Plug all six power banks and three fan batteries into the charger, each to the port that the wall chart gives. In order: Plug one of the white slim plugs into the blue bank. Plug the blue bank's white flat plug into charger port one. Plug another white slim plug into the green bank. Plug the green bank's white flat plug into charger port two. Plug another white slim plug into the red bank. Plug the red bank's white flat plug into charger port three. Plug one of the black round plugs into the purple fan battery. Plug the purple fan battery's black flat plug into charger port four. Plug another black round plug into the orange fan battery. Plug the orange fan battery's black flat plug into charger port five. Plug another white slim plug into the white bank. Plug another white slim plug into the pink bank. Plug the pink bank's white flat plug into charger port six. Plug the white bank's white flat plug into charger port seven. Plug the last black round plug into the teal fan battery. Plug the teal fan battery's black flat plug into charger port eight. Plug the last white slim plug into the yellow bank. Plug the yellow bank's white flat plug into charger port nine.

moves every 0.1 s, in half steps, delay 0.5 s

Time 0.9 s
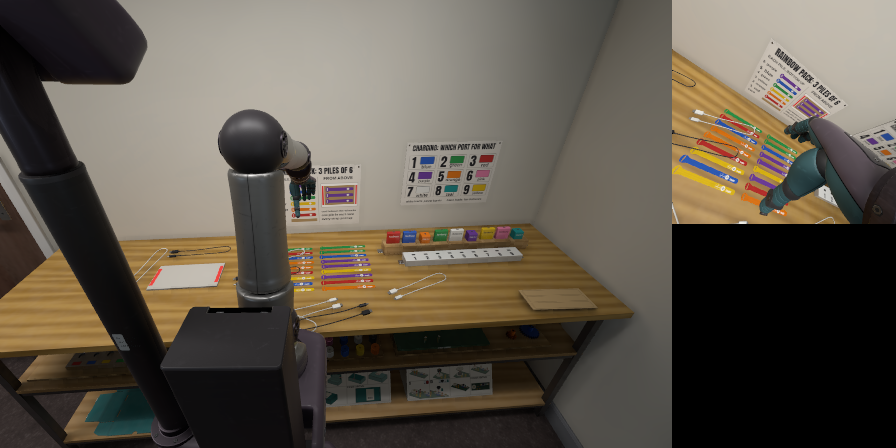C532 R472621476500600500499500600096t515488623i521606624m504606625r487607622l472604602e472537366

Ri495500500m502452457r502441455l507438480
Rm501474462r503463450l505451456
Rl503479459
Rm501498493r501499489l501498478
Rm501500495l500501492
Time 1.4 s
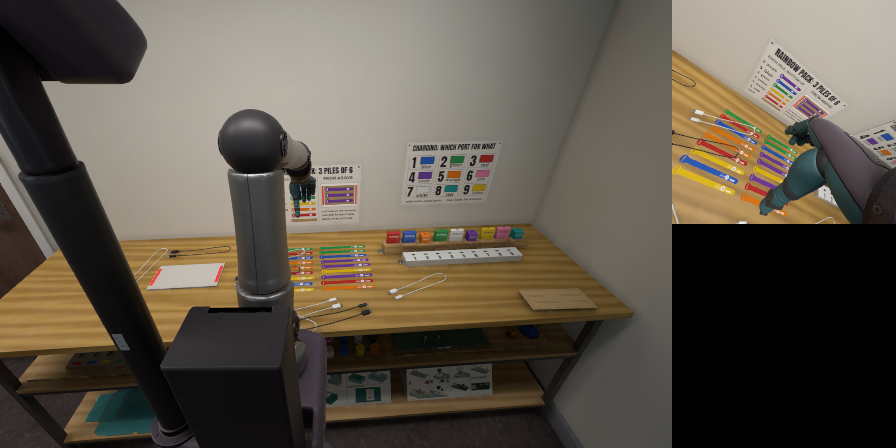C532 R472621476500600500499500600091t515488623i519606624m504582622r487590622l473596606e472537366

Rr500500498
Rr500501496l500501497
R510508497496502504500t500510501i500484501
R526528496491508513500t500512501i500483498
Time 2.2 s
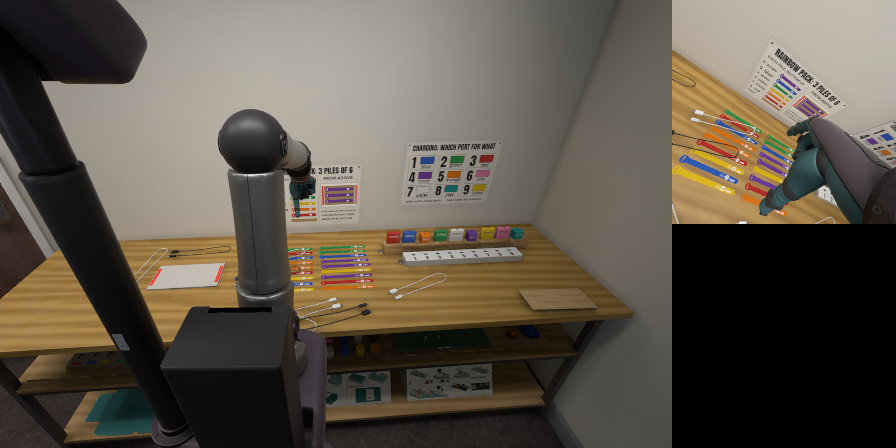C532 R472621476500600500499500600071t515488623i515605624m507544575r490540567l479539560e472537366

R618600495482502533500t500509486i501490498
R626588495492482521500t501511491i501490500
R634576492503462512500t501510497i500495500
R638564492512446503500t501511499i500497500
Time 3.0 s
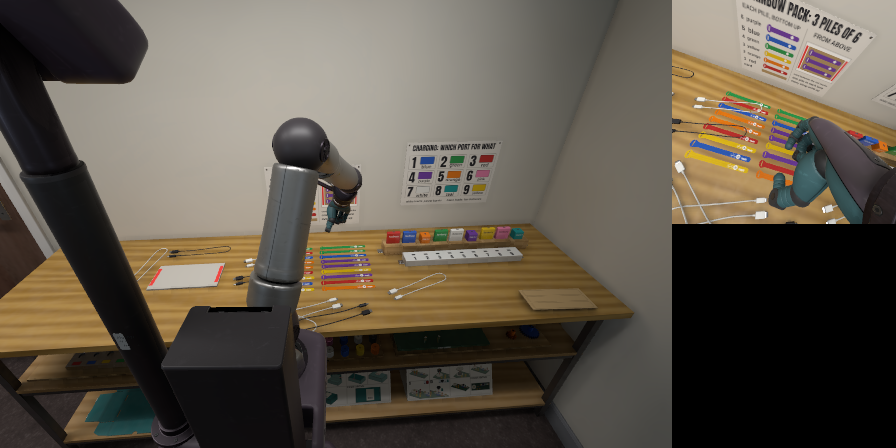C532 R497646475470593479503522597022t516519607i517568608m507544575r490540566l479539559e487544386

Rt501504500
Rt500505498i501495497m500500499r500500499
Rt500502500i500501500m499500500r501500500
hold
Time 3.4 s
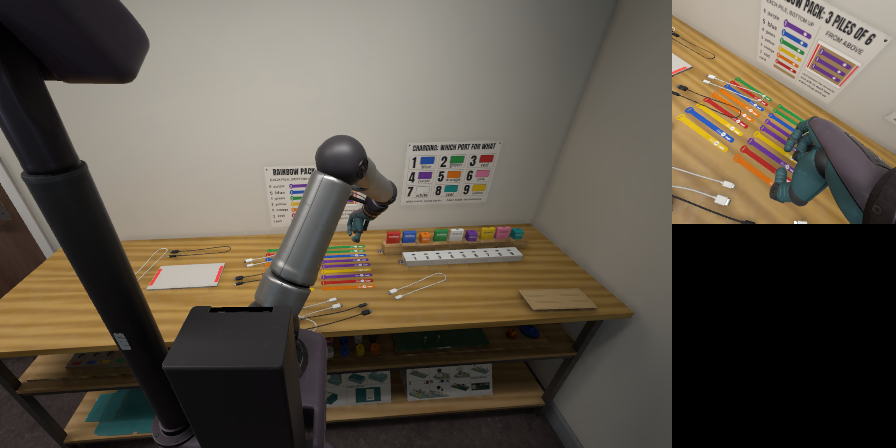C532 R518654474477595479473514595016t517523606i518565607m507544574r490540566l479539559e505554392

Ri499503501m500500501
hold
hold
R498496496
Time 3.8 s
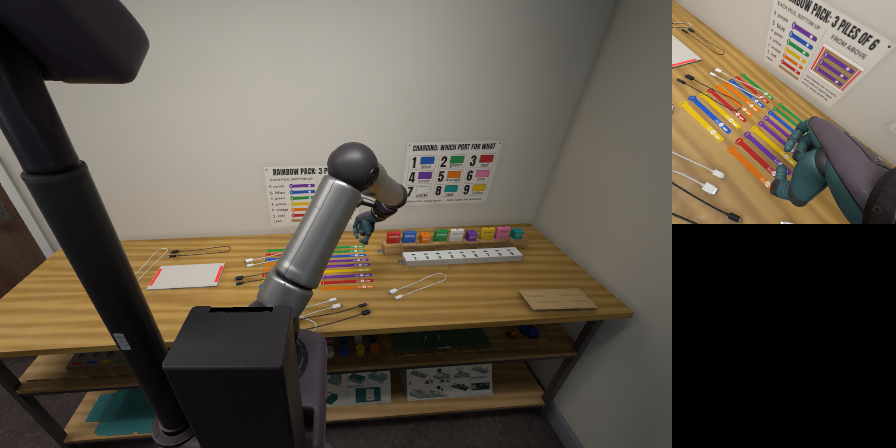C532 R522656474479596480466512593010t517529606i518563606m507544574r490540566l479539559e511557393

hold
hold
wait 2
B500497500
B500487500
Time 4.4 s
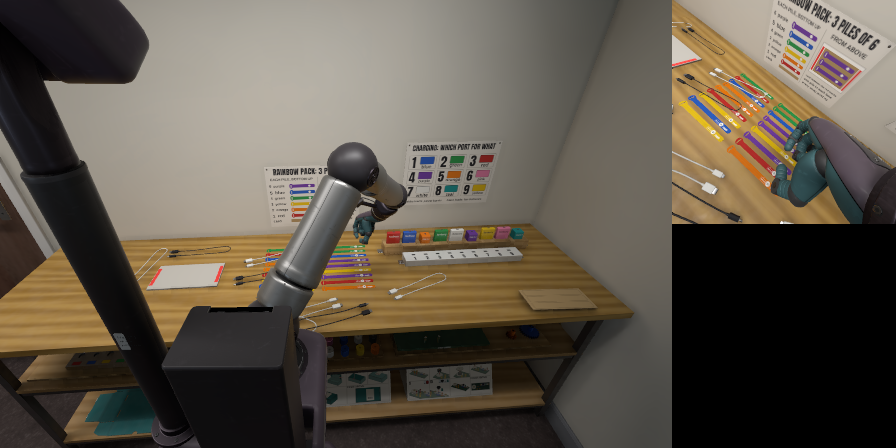C532 R522656474479596480466512593011t517529606i517566607m506544574r491540566l479539559e511557393

B499472500
B498458500
B498448500
B498442500
B498442500
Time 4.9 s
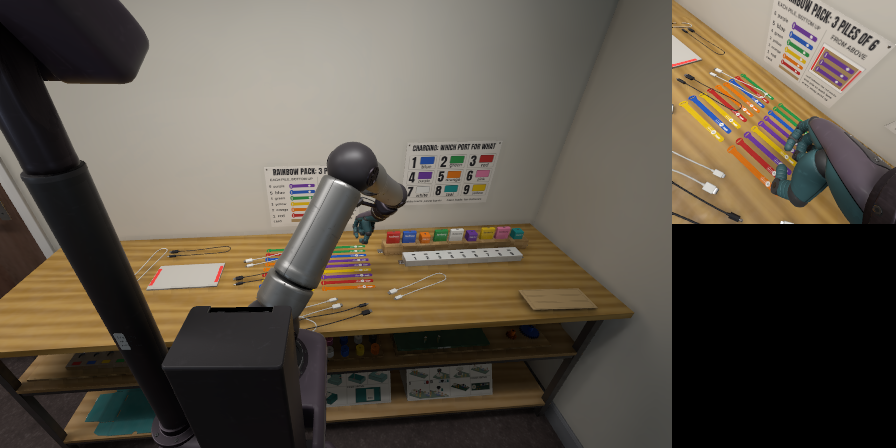C532 R522656474479596480466512593011t517529606i517566607m506544574r491540566l479539559e511557393

B498446500
B499454499
B499466500
B499481500
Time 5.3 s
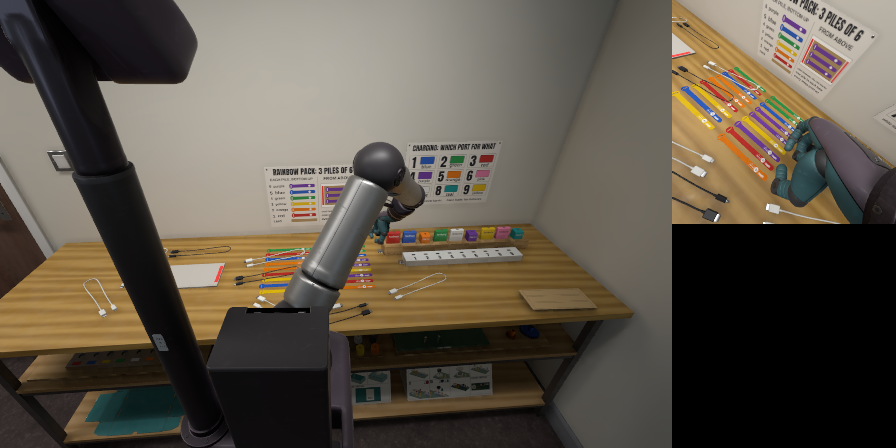C532 R539656473479596480466512593011t517529606i517566607m506544574r491540566l479539559e527557393

hold
hold
hold
hold
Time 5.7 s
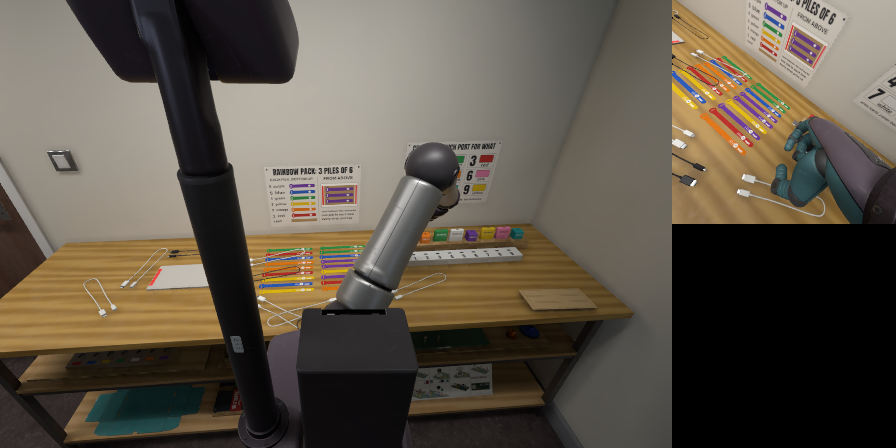C532 R563656472479596480466512593011t517529606i517566607m506544574r491540566l479539559e551557392

hold
hold
hold
hold
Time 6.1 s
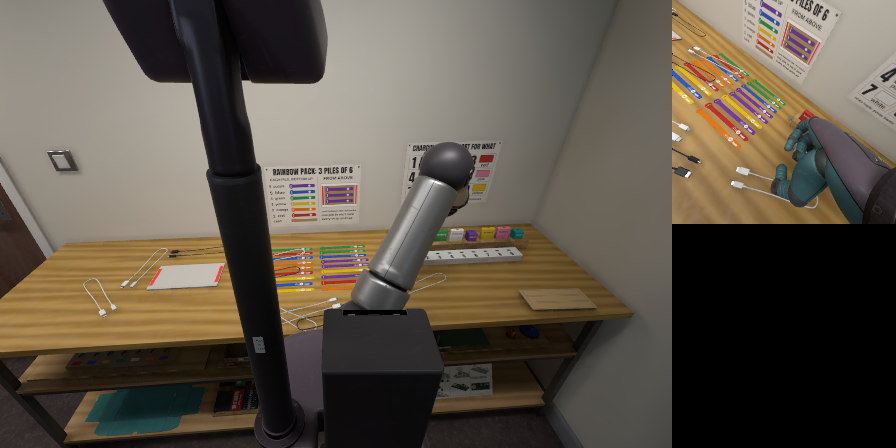C532 R567656472479596480466512593011t517529606i517566607m506544574r491540566l479539559e555557392

R504522494500498506500
R507548487501494512500
R514582479501492520500
R518606473502488526500
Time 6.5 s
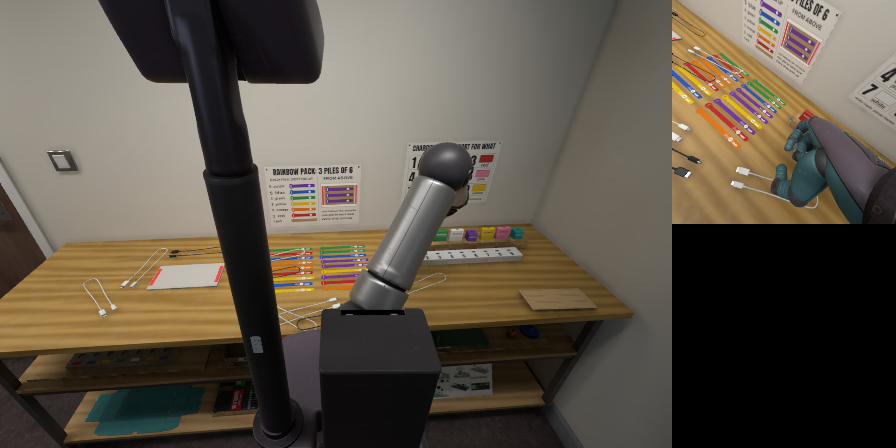C532 R567656472479596480466512593011t517529606i517566607m506544574r491540566l479539559e555557392

R522622470502486530500
R522628468500486532500
R518614473500488528500
R514594477500490524500
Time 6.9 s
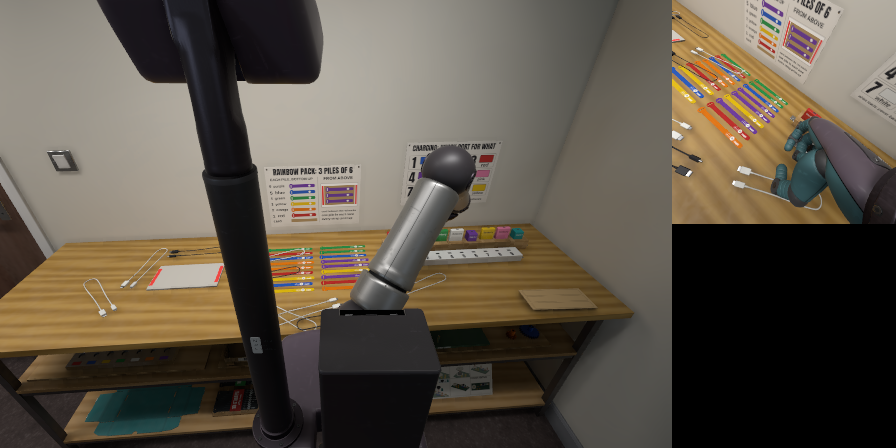C532 R568660471476595480464511593011t517529606i517566607m506544574r491540566l479539559e558559392

R509560483
R503532490501496508500
hold
hold
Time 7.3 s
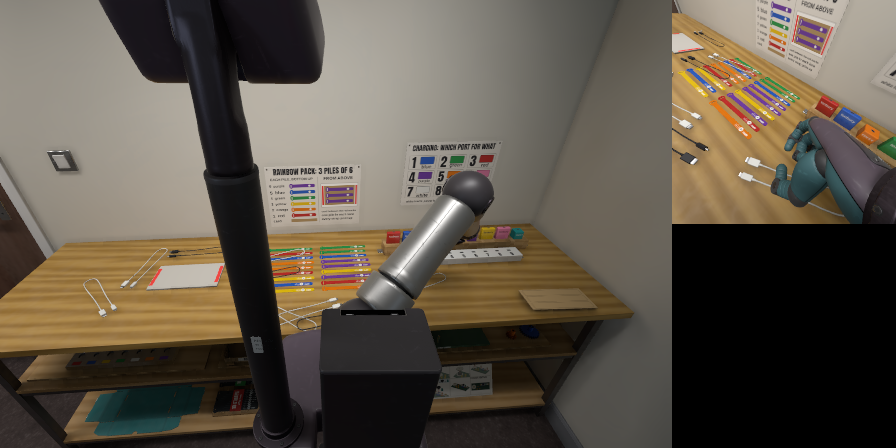C532 R571679467463590478456504590011t517529606i517566607m506544574r491540566l479539559e571573396

hold
hold
R487508491504500502500t500502499i500498499
R475520482508502503500t501509497i502492497m500500498r499500498l500500498
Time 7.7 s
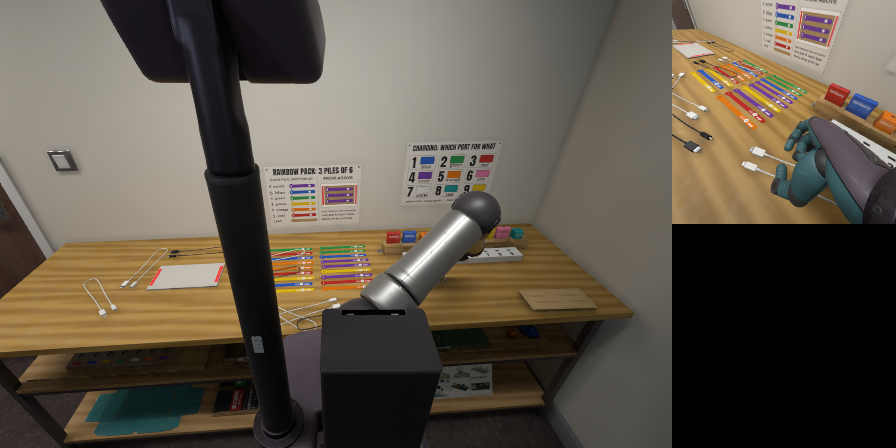C532 R572689465456587476453500588011t517529606i517566607m506544574r491540566l479539559e579585398

R456536471513502507500t500504499i500497499m500500499r499500500l500499500
R445548464517504507500t501510496i501491496m500500497r500500498l500500498
R443562462517502509500t500499501i500499501m500500501r500500501l500500501
R449572466515502507500t500505498i501493498m500500498r500500498l501501499
R464570477510502505500t499493503i499505503m500500502r500500502l500500501
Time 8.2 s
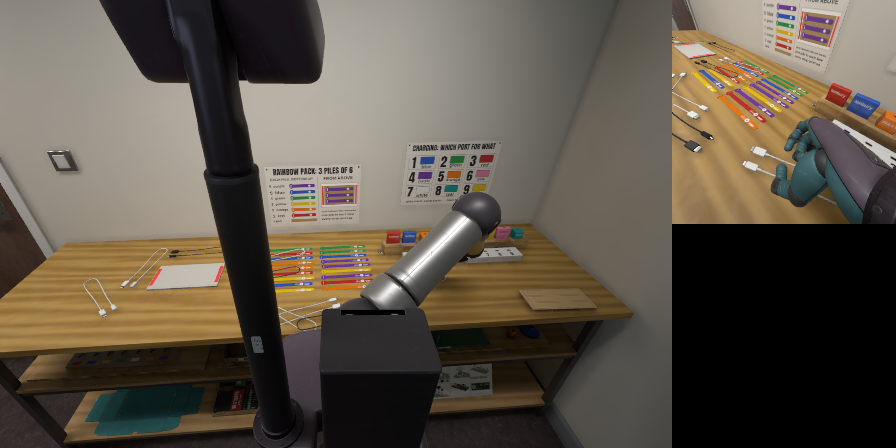C532 R571690464456587477452499588010t517530606i518565607m506544574r491540566l479539559e579586398

R479562486r500500501l500500501
R489542493
Rt500498501
hold
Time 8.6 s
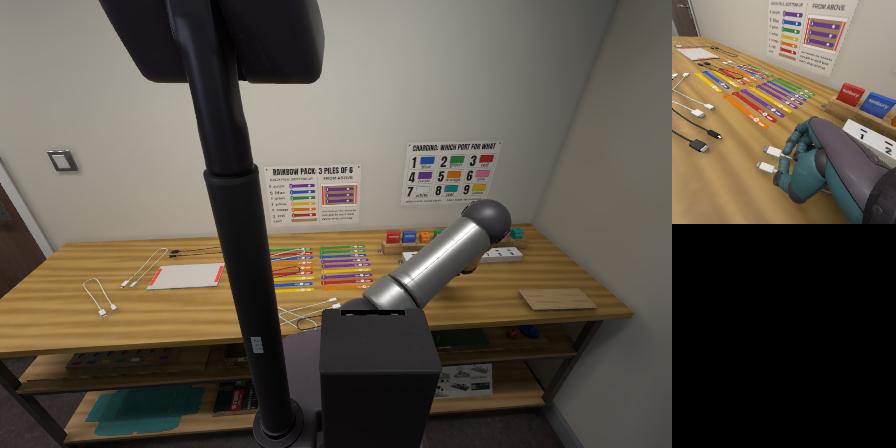C532 R563698459452586485454490588000t518537604i519558605m507544573r490540565l478539558e583588393

hold
hold
R502498494500494500500
R503496488500488500500i500501501
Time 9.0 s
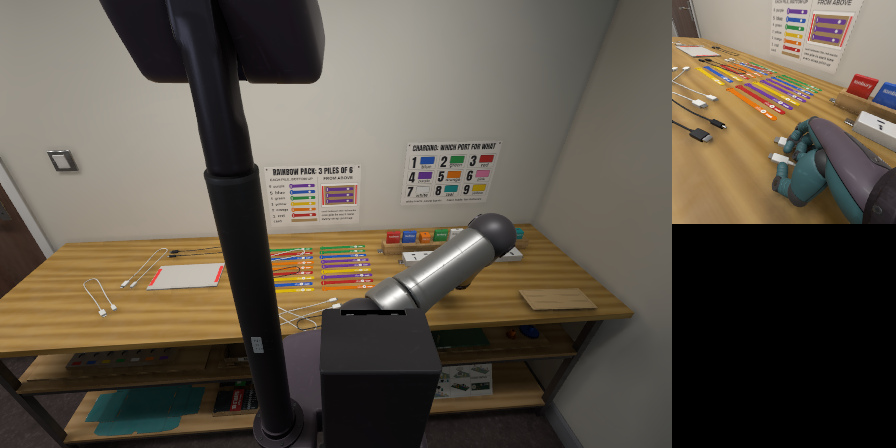C532 R560707457450586488455486588007t517531606i518562607m507544574r490540566l478539559e588596392

R508496479498480498500
R510498475494474496500
R508502479485476489500
R505504488479484486500
R500504494481492485500i500499500
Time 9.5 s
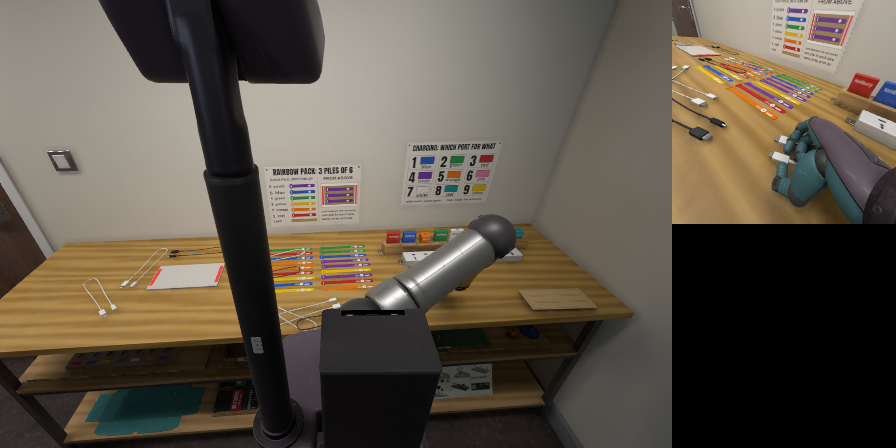C532 R560708457450586488454486588007t518531606i518562607m507544574r490540566l478539559e588597392

hold
hold
hold
hold
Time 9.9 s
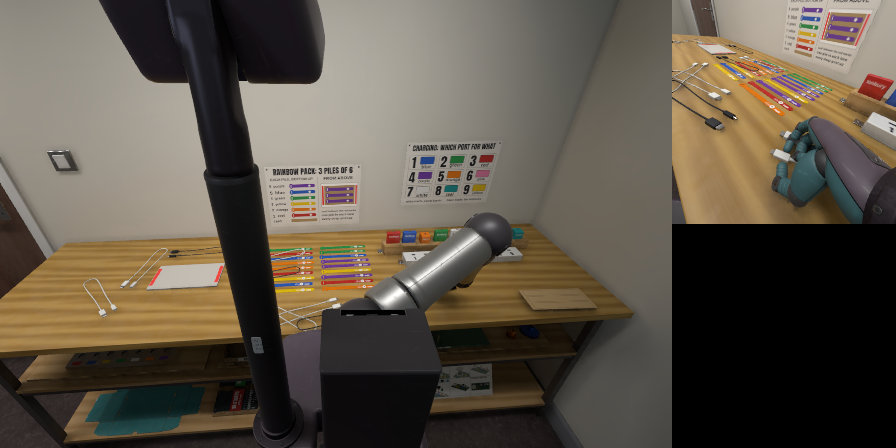C532 R561707454454586480444489582007t518531606i518564608m507544574r490540566l478539559e586597395

hold
R500500498
R500502498
hold
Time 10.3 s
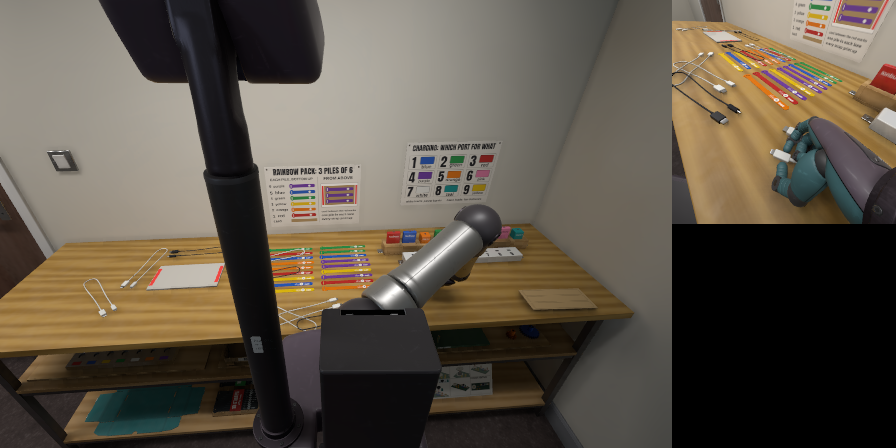C532 R562708453460587471441500581007t518531606i518563608m507544574r490540566l478539559e582594399

hold
Ri499500499
Rt500505500i500495500
R498498498
R498494498
R498494498t500500499i501497499
Rt501507495i502491494m500500498r500500498l501500498
Rt501509494i502490493m500500497r500500497
Rt501507496i501493496m500500497l501500497
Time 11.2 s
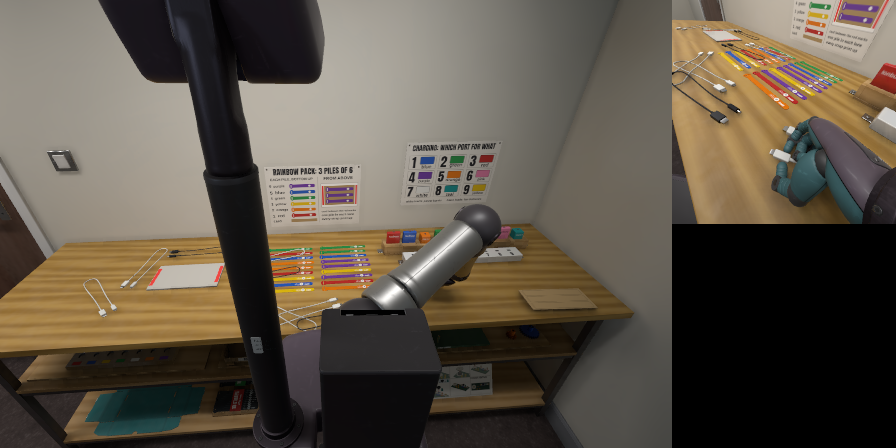C532 R562708453460587471441500581006t518532606i518562608m507544574r490540566l478539559e582594399

R498494498t500508496i501492496m500500497r500500497
R498490498m500500497r500500497l501500498
R498484498m500500497r500500497l500500498
R500480498e490484503
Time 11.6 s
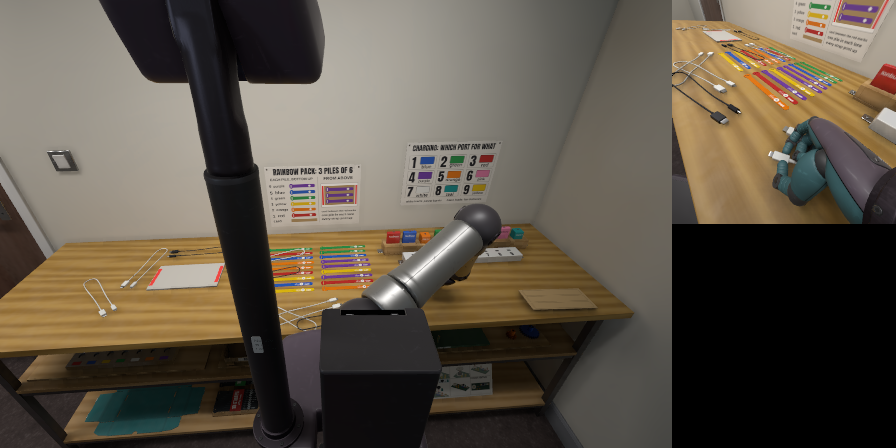C532 R562708453460587471441500581002t518534606i519558608m507544574r490540565l478539559e582594399

R498482498t501508497m500500497r500501497l500500498e492488505
hold
R498494498m500500497r500501497l500501498
hold
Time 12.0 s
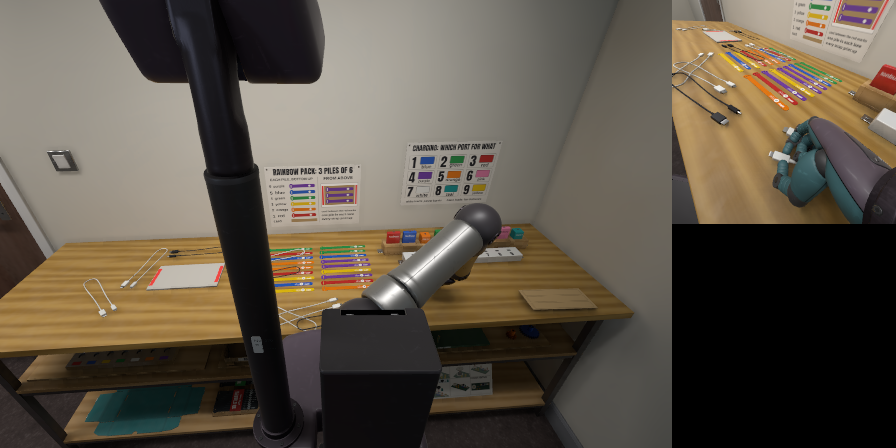C532 R562707453460587471441500581002t518534605i518558608m507544569r490540562l479539556e582593399

Rm500501498r500501498l500501498
hold
R500500498
R498506498m500501499r499502500l500501500
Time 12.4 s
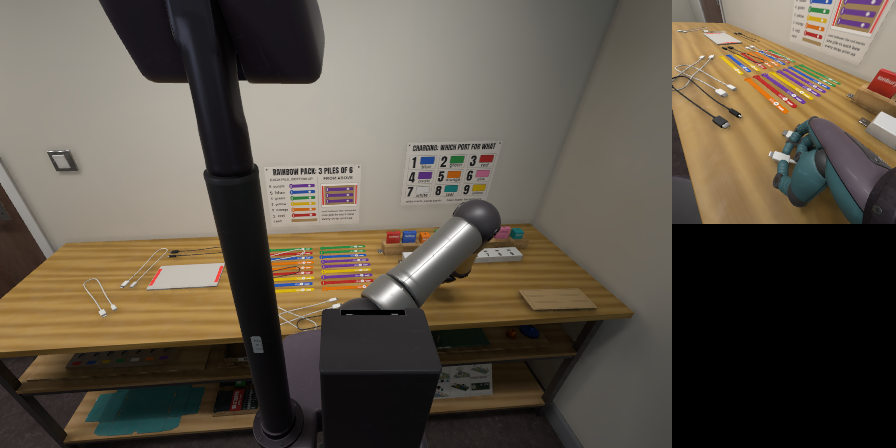C532 R562705453460587471441500581002t518535606i518558608m507544566r490541558l479540553e581591399

R498514498
R498516498
R498516498
hold
hold
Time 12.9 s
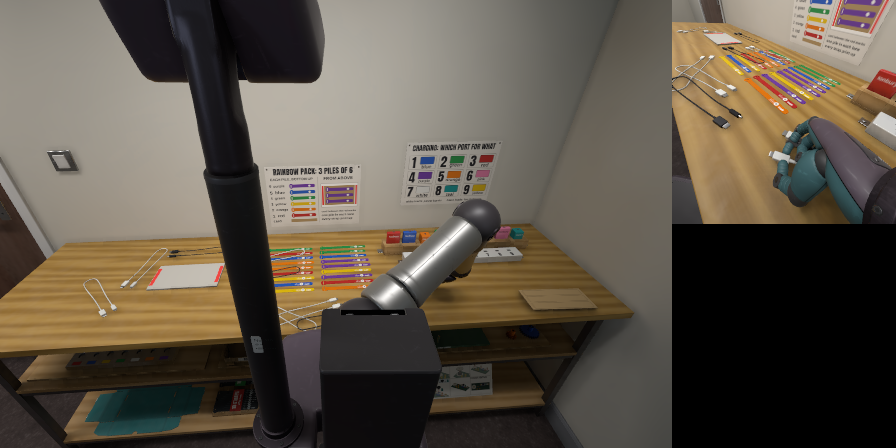C532 R562705453460587471441500581002t518535606i518558608m507545563r490542556l478541551e581591399

R500500500500500500500
hold
hold
hold
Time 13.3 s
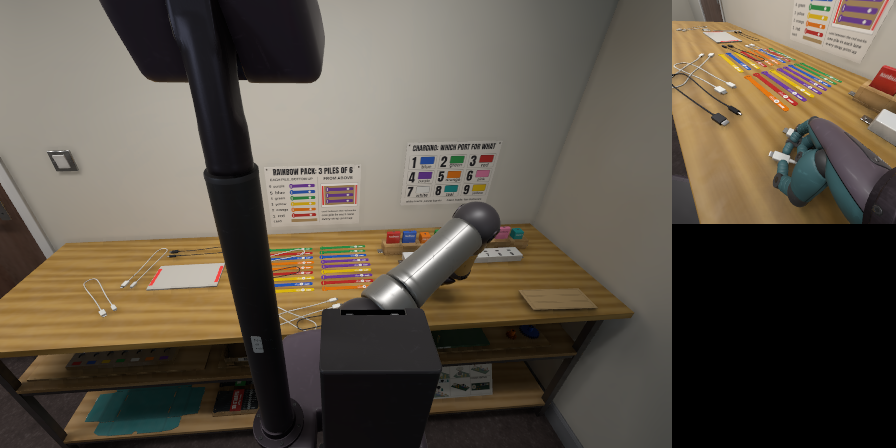C532 R562707453460587471441500581002t518535606i518558608m507546563r490543556l478542551e581593399

R498500498t501504498i501496498
Rt499500500i500499500
Rt500498500i500502500
Rt500496502i500504500
Rt501497501
Rt500499500m500499502r500499501l500499501
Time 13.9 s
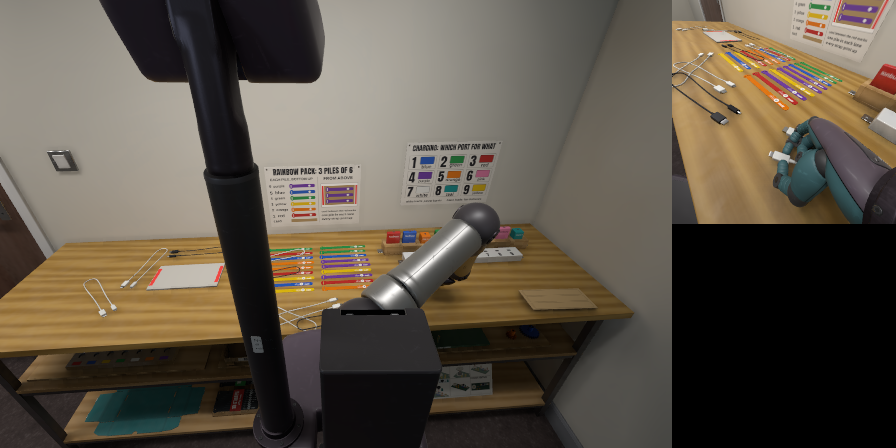C532 R562708453460587471441500581002t518535606i518558608m507546563r490543556l478542551e582594400

Rm500499505r500500503l500500503
Rm500500506r500499504l501498505
Rt500505500i500495500m500499509r500498509l501498507
R500498498
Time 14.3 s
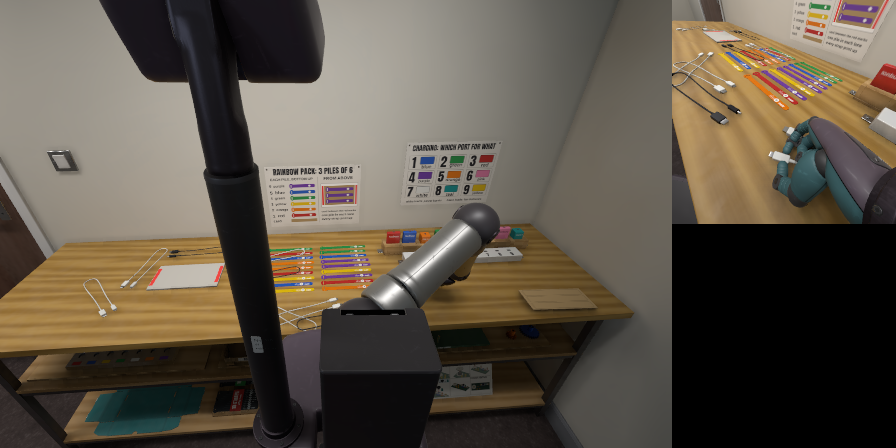C532 R562708453460587471441500581006t518532606i518561608m507546563r490543556l478542551e582594400

R500496498i500495500
Rt500501498i501497498r500500501
Rt501508495i502490494m500500498r500500498l501500498
Rt502515491i504485490m500500497r500500497
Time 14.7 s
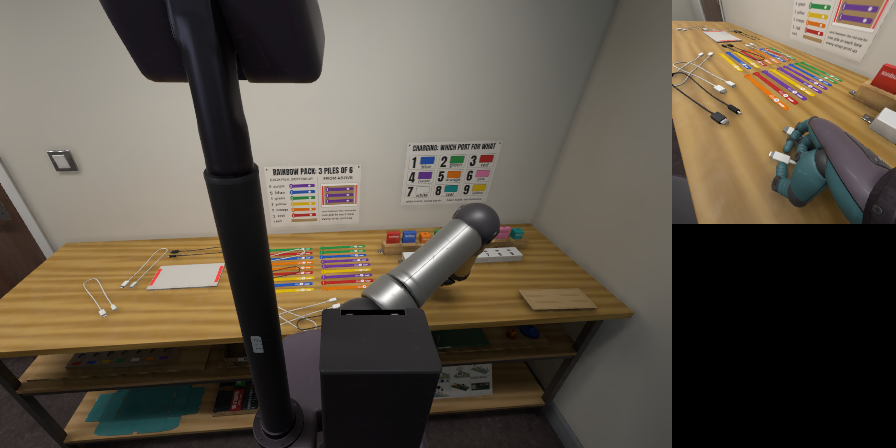C532 R562708453460587471441500581007t518531606i518563608m507545567r490543559l478541554e582594400

R498496498t502517490i503483489m500500497r500500497l501500497
R498494498t502518489i504482489m500500497r500500497
R498490498t502519489m500500497r500500497l501500498
R498484498m500500497r500500497l500500498
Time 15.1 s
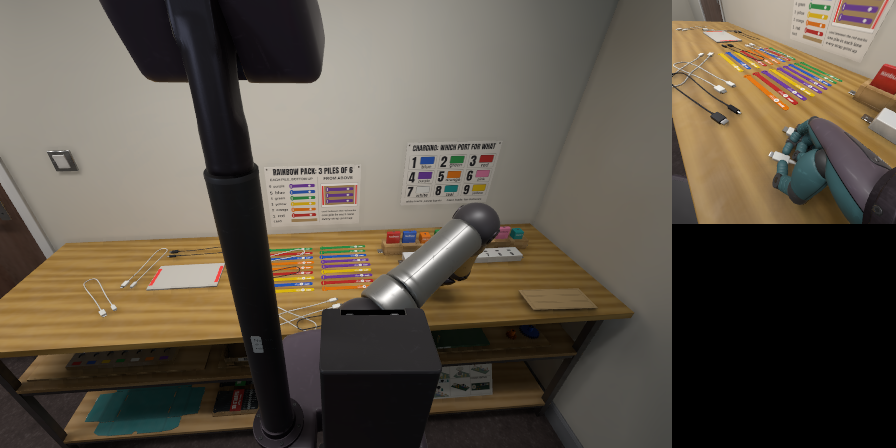C532 R562708453460587471441500581002t518534607i518559608m507543574r490541566l478539559e582594400

R498480498t502519488i504482488m500500497r500500497l500500498
R498482498
Rm500500497r500501497l500501498
hold
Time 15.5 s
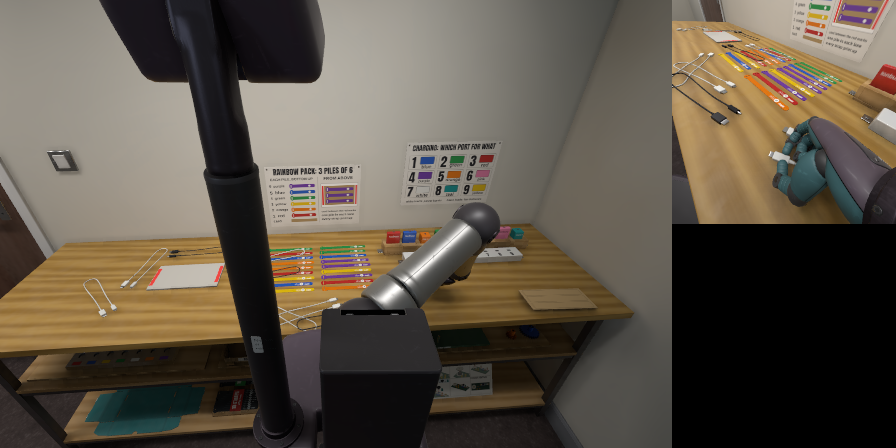C532 R562707453460587471441500581001t518534606i519558608m507544570r490540563l479539556e582593400

hold
Rm500501498r500501498l500501499
hold
R500494498
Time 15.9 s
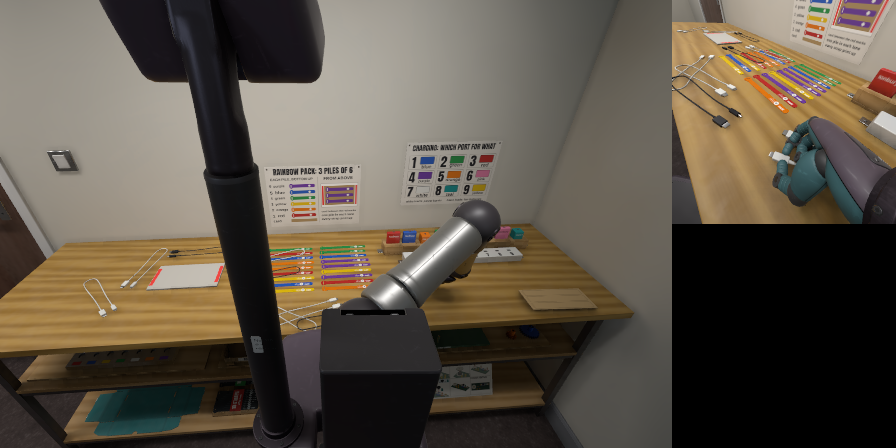C532 R562705453460587471441500581001t518534607i518558608m507544566r490540559l479539554e581591399

R506474502500498498500r500501499l500501499
R512448505502496496500
R525414512503492490500
R533386518503488484500
R544370525506482477500
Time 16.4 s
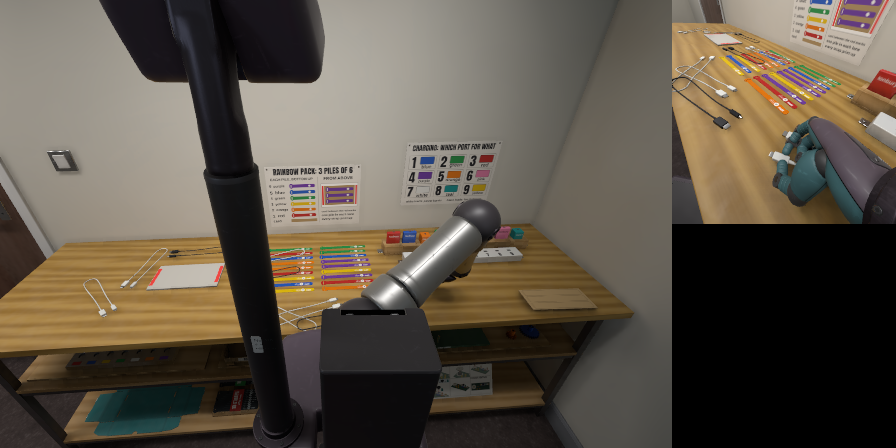C532 R562704453460587471441500581002t518535607i518558608m507545563r490542556l478541552e581591399

R550366528508474469500
R552366530511466463500
R554366530517460457500
R548364526520454452500
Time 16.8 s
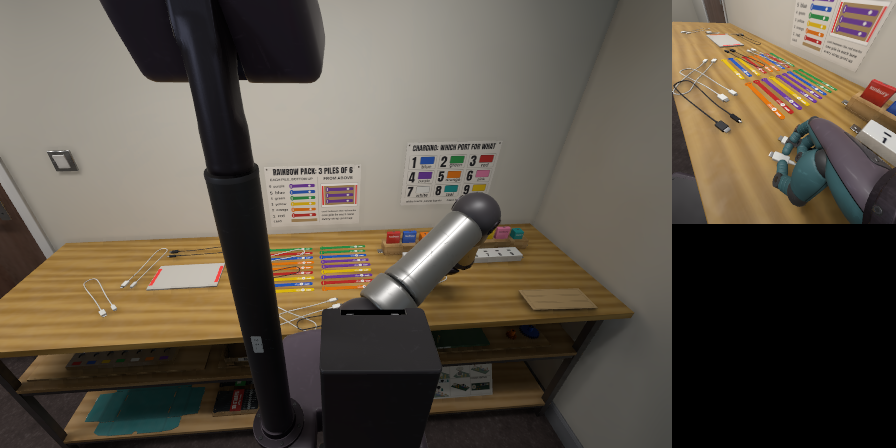C532 R564696454463588470439501579002t518535607i518558608m507545563r490543556l478542551e579586398

R540362519526448450500
R527360512530444448500
R514360505532442449500
R504358496536440451500
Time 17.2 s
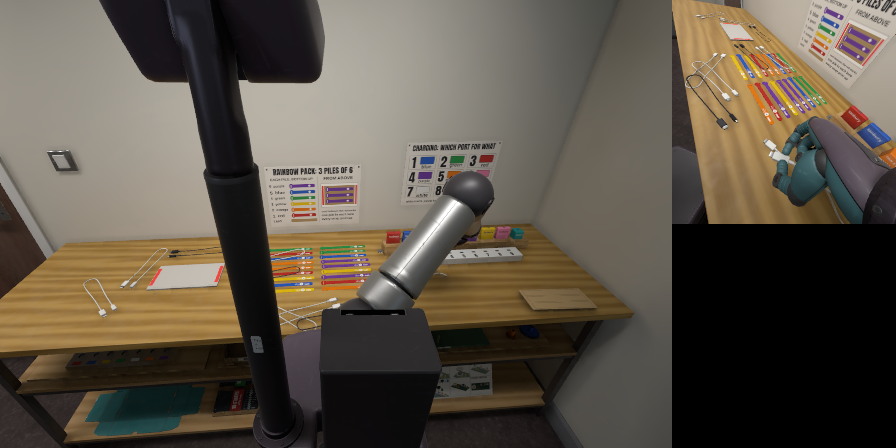C532 R573675459483594471429508570002t518535607i518558608m507545563r490543556l478542551e571573396

R493356490537438455500
R485354485539436457500
R479354484539438461500
R481356489538440467500
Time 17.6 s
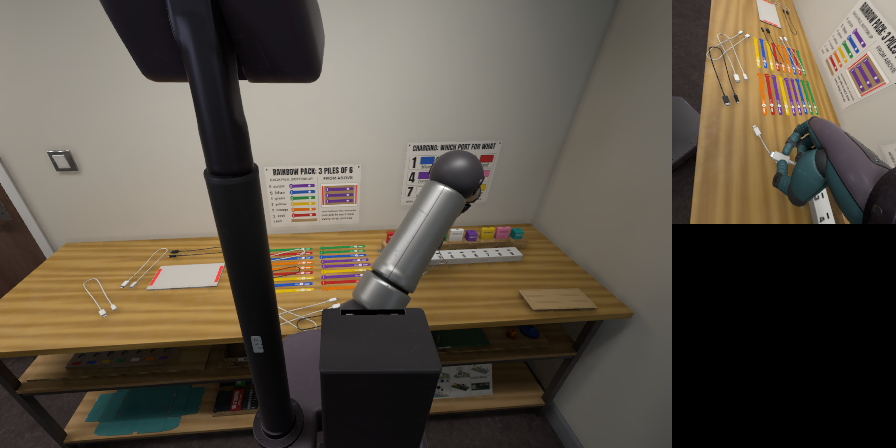C532 R581654463516598485416521550002t518535607i518558608m507545563r490543556l478542551e561561391

R488358501536444473500
R503360518532450478500
R518364533529456482500
R531366540525464484500
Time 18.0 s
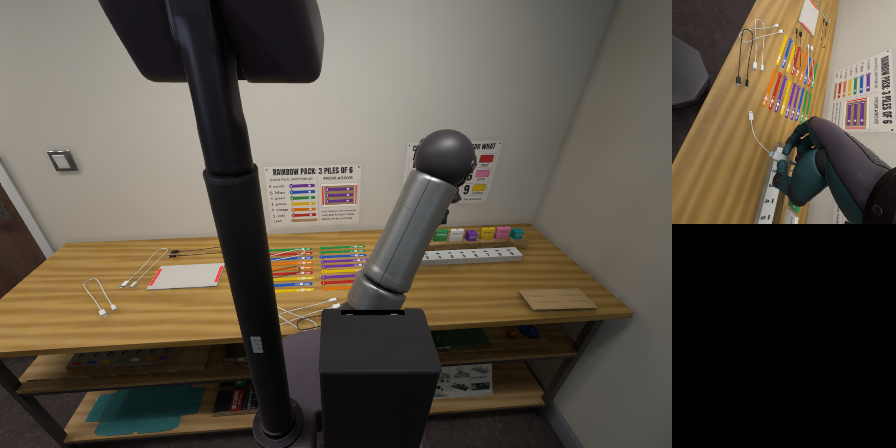C532 R581631463540590515410535526002t518535607i518558608m507545563r490543556l478542551e550548379

R537368539523470482500
R531370518520480476500
R513374489516486469500
R473394456505490462500
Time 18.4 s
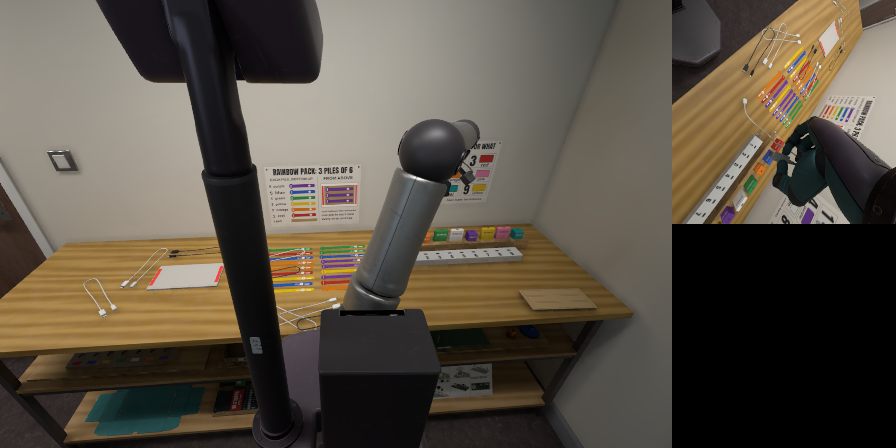C532 R580608465544578545411546506002t518535607i518558608m507545563r490543556l478542551e540541368

R431422431495492456500
R396452424484494453500
R378472423478494453500
R370484425478494453500
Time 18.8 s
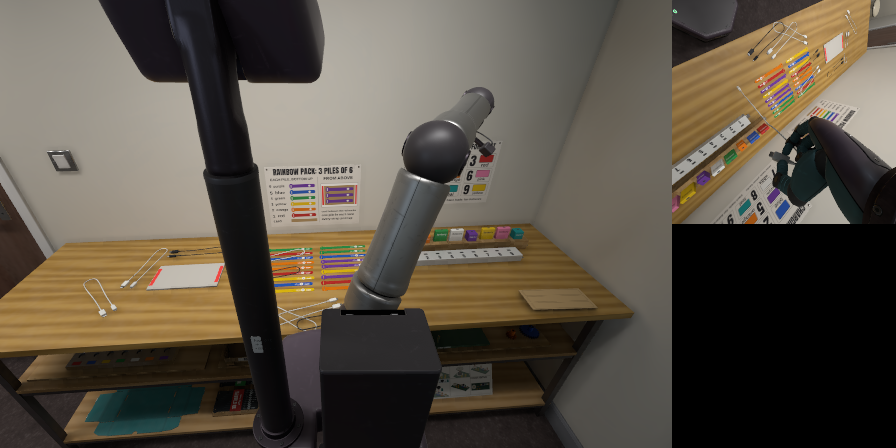C532 R585587471543567561416555499002t518535607i518558608m507545563r490543556l478542551e542541368

R370492429480496453500
R385496438487496459500
R408496449491498467500
R441498466
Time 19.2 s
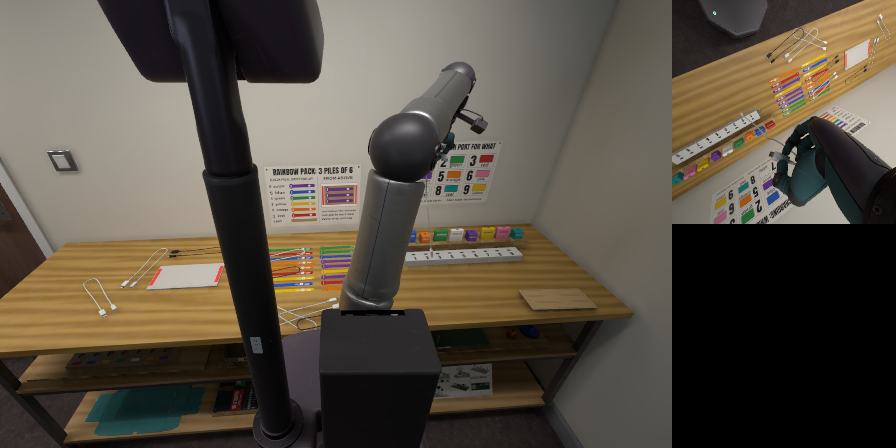C532 R575574461555557561432573493002t518535607i518558608m507545563r490543556l478542551e527537359

R471500482497500490500
hold
hold
hold
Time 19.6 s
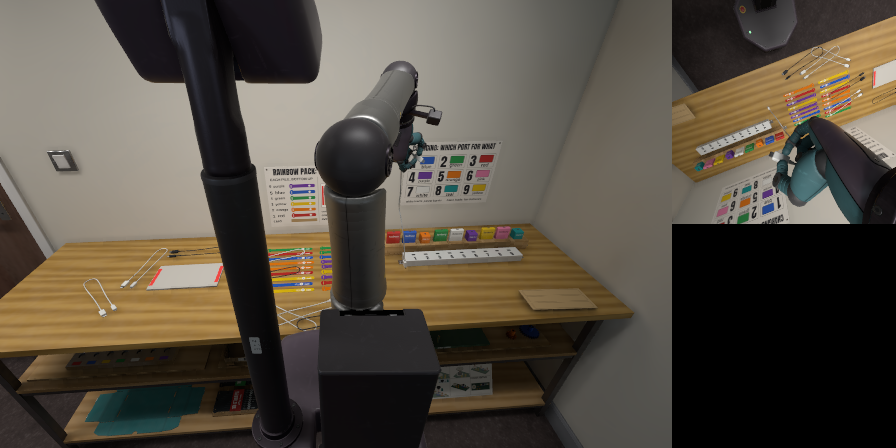C532 R556572451566548558452586484002t518535607i518558608m507545563r490543556l478542551e509536347

hold
hold
R504500500
hold
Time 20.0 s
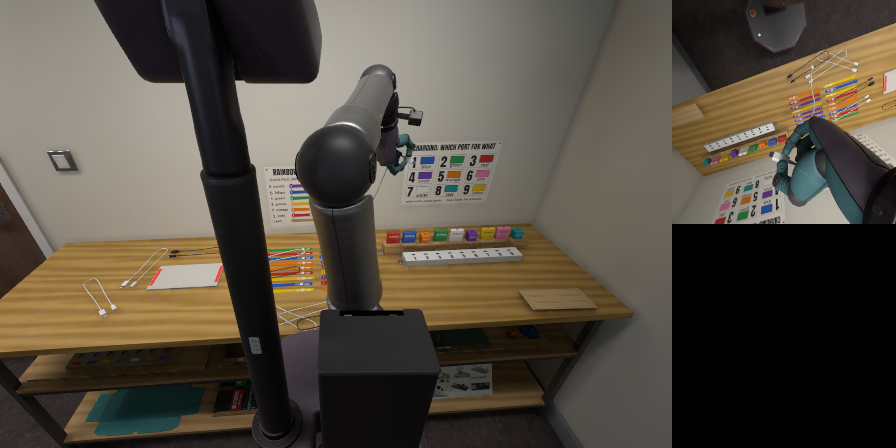C532 R550572448569544557458589483002t518535607i518558608m507545563r490543556l478542551e503537342

hold
hold
hold
B501493500
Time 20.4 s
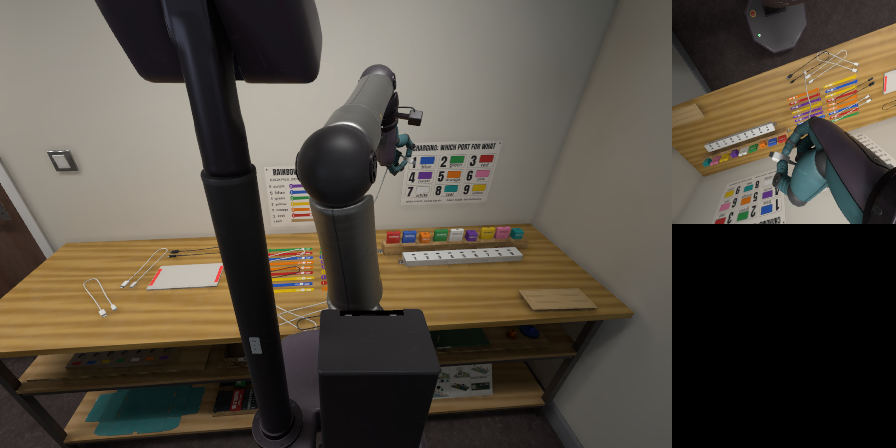C532 R550572448569544557458589483002t518535607i518558608m507545563r490543556l478542551e503537342

B502479500
B504463500
B505452500
R510500499t501519488i504482487 B505449499
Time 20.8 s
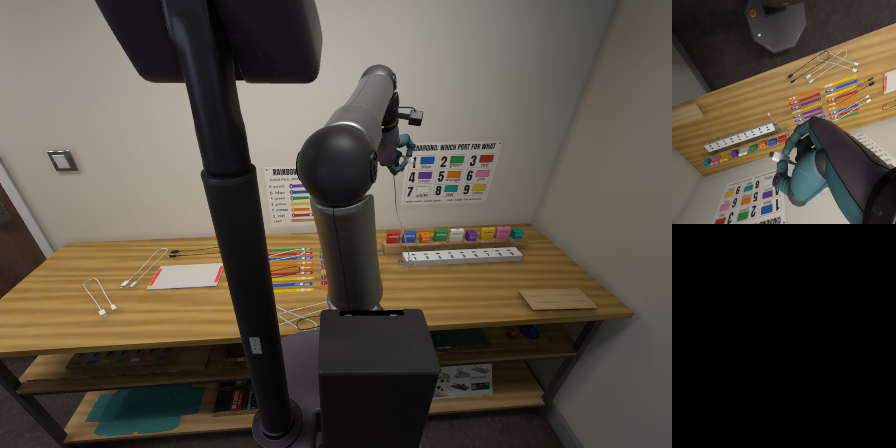C532 R551572448569544557458589483002t518535607i518558608m507545563r490543556l478542551e504537342

B505454499
B504465500
B502481500
hold
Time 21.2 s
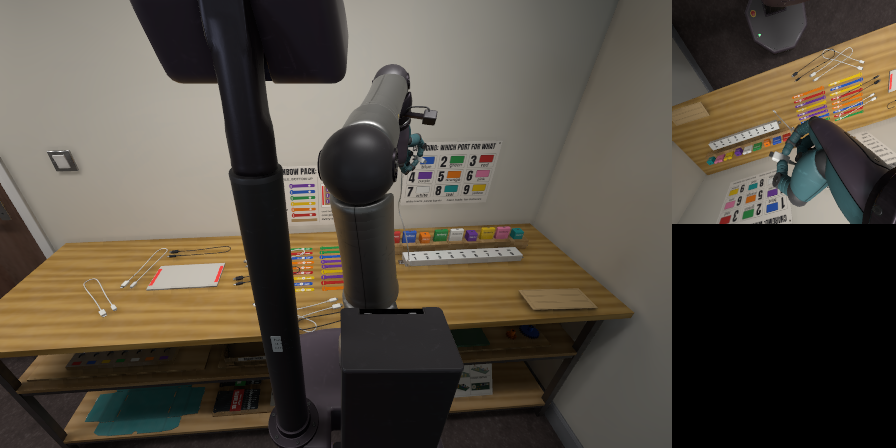C532 R561572449569544557458589483002t518535607i518558608m507545563r490543556l478542551e512537343

hold
hold
hold
R506500500
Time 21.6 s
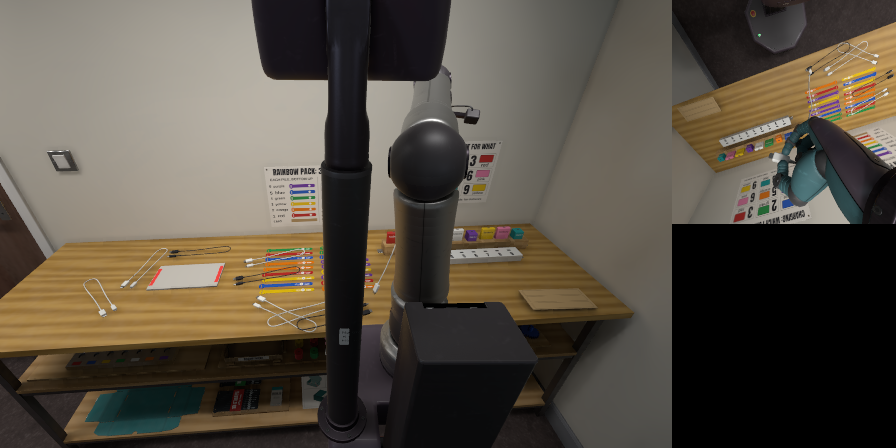C532 R581573451569544557457589483002t517535607i519558608m507545563r490543556l478542551e531537345

hold
hold
hold
hold
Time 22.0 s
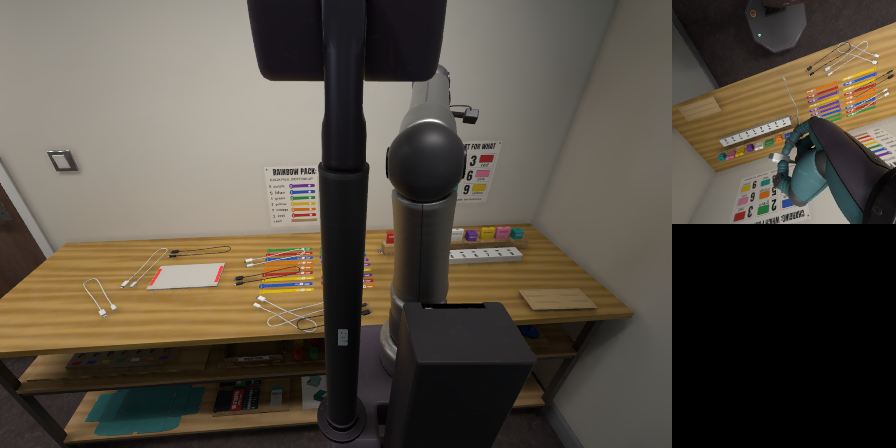C532 R579572451569544557458589483002t517535607i519558608m507545563r490543556l478542551e532537345

hold
hold
hold
hold
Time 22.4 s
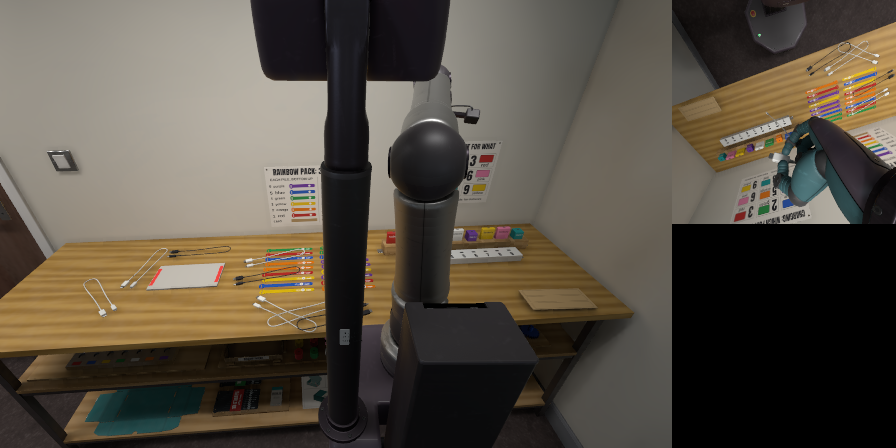C532 R580572451569544557458589483002t517535607i519558608m507545563r490543556l478542551e533537345

hold
hold
hold
hold
